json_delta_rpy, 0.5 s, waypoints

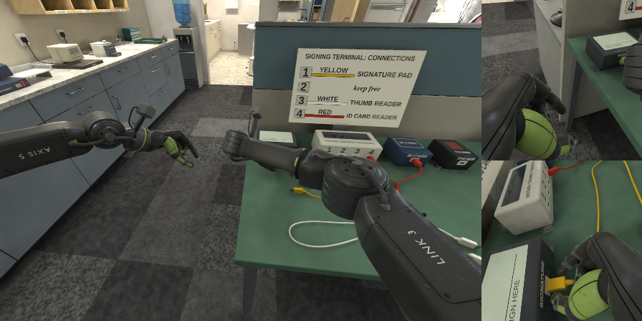R 667 -65 41, 80 -14 -58, -31 -93 -20, 12, tips 9 28 123, 15 67 125, 7 44 65, -10 41 59, -21 40 53. L 526 191 108, -3 -61 -79, -100 4 0, 16, tips 15 -25 124, 15 -69 126, 7 -43 74, -10 -40 66, -22 -39 59. Base. Head 5 39. Camera 108 10 454, 77 7 -63, 9 -100 0

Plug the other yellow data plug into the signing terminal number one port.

{"right": {"position": {"x": -35.6, "y": -10.9, "z": 51.1}, "rotation": {"roll": 3.2, "pitch": 1.0, "yaw": 5.3}, "grip": 0.17, "thumb": {"thumb_x": 5.6, "thumb_y": -2.6, "thumb_z": 1.0}, "index": {"index_x": -0.4, "index_y": 1.8, "index_z": 0.2}, "middle": {"middle_x": -1.0, "middle_y": 0.0, "middle_z": 6.1}, "ring": {"ring_x": 0.1, "ring_y": -2.0, "ring_z": 5.6}, "little": {"little_x": 0.5, "little_y": -0.9, "little_z": 5.7}}, "left": {"position": {"x": 0.1, "y": -45.2, "z": 0.4}, "grip": 0.16, "thumb": {"thumb_x": -0.1, "thumb_y": 0.3, "thumb_z": 0.1}, "index": {"index_x": -0.1, "index_y": 0.4, "index_z": 0.0}, "middle": {"middle_x": -0.1, "middle_y": -0.1, "middle_z": 0.2}, "ring": {"ring_x": 0.0, "ring_y": 0.0, "ring_z": 0.1}, "little": {"little_x": 0.2, "little_y": 0.3, "little_z": 0.0}}, "base": {"forward": -0.1, "left": 0.0, "turn_left": 0.0}, "head": {"pan": -0.1, "tilt": 0.0}}
